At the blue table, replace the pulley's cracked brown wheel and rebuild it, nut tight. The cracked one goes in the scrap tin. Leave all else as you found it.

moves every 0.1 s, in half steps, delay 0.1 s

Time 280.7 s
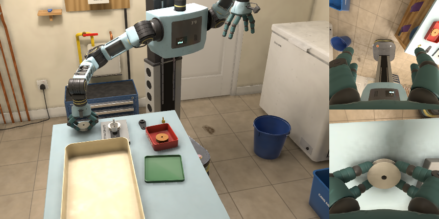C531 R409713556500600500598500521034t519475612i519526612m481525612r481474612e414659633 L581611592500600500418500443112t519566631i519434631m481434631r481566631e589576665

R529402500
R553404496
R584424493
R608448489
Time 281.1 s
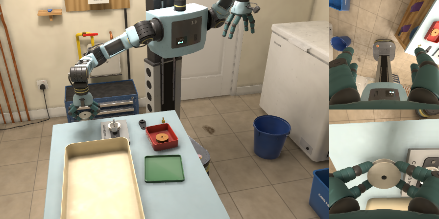C531 R413699555500600499598500521034t519475612i519526612m481525612r481474612e413656632 L581611592500600500418500443112t519566631i519434631m481434631r481566631e589576665

R624472488
R629488489
R620502490
R605510493e505486461
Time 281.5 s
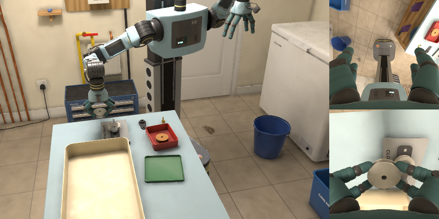C531 R432694553499600500598501521034t519475612i519526612m481525612r481474612e414656626 L581611592500600500418500443112t519566631i519434631m481434631r481566631e589576665

R576522495
R547526498
R523522499
hold
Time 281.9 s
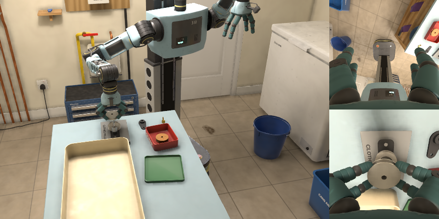C531 R444698552499600500598501521034t519475612i519526612m481525612r481474612e414654622 L581611592500600500418500443112t519566631i519434631m481434631r481566631e589576665

hold
hold
R501500504
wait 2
Rt500506498
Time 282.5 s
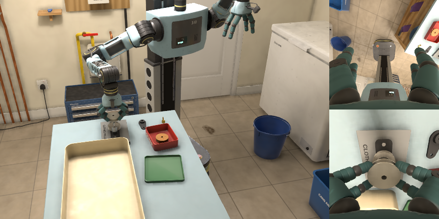C531 R444699552500600500598500521034t519475612i519526612m481525612r481474612e415654621 L581611592500600500418500443112t519566631i519434631m481434631r481566631e589576665

R499500503
R499504503500498500500
R501508502
R501510502
R501510502
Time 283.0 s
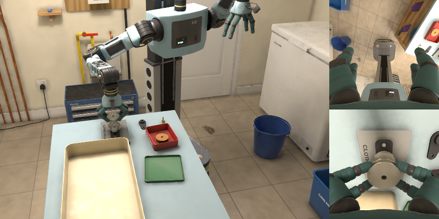C531 R444700552500600500598500522035t519475612i519525612m481525612r481474612e415654622 L581611592500600500418500443112t519566631i519434631m481434631r481566631e589576665

R499512503
R499512503
R501512504
R501512504
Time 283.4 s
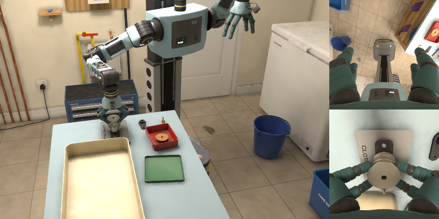C531 R444702551500600500598500522035t519475612i519525612m481525612r481474612e415654622 L581611592500600500418500443112t519566631i519434631m481434631r481566631e589576665

R501512502
R501512502
R501512502
R499512503
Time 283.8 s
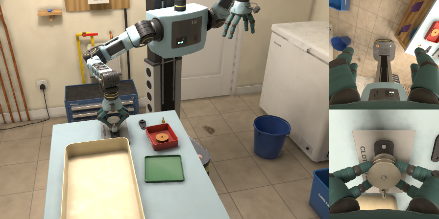C531 R444704551500600500598500522034t519475612i519525612m481525612r481474612e415655622 L581611592500600500418500443112t519566631i519434631m481434631r481566631e589576665

R499512503
R499510503
hold
hold
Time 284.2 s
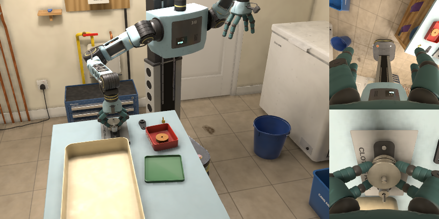C531 R444706552500600500598500522034t519475612i519525612m481525612r481474612e415655622 L581611592500600500418500443112t519566631i519434631m481434631r481566631e589576665

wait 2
Rt500503499i500494498m500494498r500507497
Rt500500499i500501500m500501500r500501500
R502496503t500498501i500502502m500503502r500498502
R502492503t500495505i500505505m500506505r500494505
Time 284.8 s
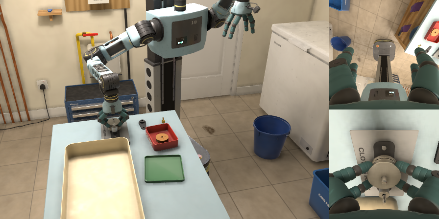C531 R444707551500600500598500522036t519474612i519526613m481526613r481474612e415655622 L581611592500600500418500443112t519566631i519434631m481434631r481566631e589576665

R501478502t500494506i500505506m500506506r500494506
R501462502t500496504i500504504
R501450502t500497502i500503502m500503502r500497502
R503446505t500504494i500496494m500496494r500504494
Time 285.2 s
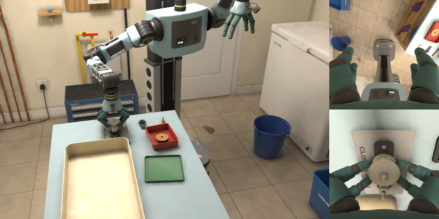C531 R444704551500600500598500522048t519468617i519532618m481532618r481468618e415655622 L581611592500600500418500443112t519566631i519434631m481434631r481566631e589576665

R514448510t500505494i500496494m500496494r500505494
R531456518i500496495m500496495
R561470531t500503497i500497496m500497496r500503496
R592482545t500501499i500499499m500499499r500501499
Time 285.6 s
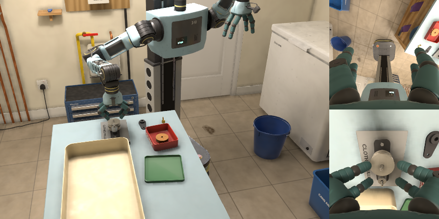C531 R446696552500600500598500522040t519472612i519529613m481529613r481472613e415654621 L581611592500600500418500443112t519566631i519434631m481434631r481566631e589576665

R615492554t500504498i500494497m500494497r500506497e503490479
R625498559t500502499i500497499m500497499r500503499e503482469
R617518557501498497500t500505498i500493497m500493497r500507497
R601536551t500498501i500502500m500501500r500498500
